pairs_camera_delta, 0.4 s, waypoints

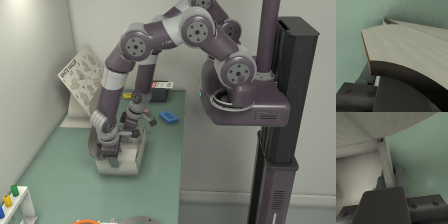R -185 110 1422, -35 78 51, 7 -52 85, 15. L -187 163 1195, 5 61 79, 5 -79 61, 52. Base. Camera 1650, -2 -88 -48

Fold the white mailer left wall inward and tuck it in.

R: position x=+1 y=+3 z=+4 rotation rx=+2.2 ry=-0.4 rz=+0.6 grip=-6 | L: position x=-2 y=+3 z=+22 rotation rx=-11.9 ry=-3.8 rz=+5.0 grip=-7 | base forward=+0 left=+0 turn_left=+0.0
